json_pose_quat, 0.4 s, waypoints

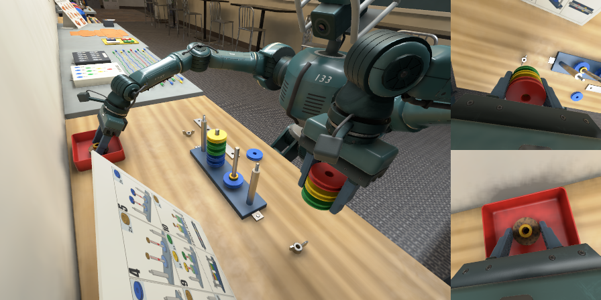R 743 -230 27, 56 0 -83, 0 -100 0, 55. L 436 320 185, -1 1 -100, 0 -100 -1, 56. Base. Camera 717 428 445, -46 -65 -60, -84 54 7
{"right": {"position": [0.743, -0.230, 0.027], "rotation": [0.001, 0.956, -0.002, 0.294], "gripper": 0.055}, "left": {"position": [0.436, 0.320, 0.185], "rotation": [0.003, -1.000, -0.002, 0.003], "gripper": 0.056}, "base": [0.000, 0.000, 0.000]}

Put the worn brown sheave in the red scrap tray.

{"right": {"position": [0.743, -0.231, 0.021], "gripper": 0.045}, "left": {"position": [0.436, 0.320, 0.186], "gripper": 0.046}}
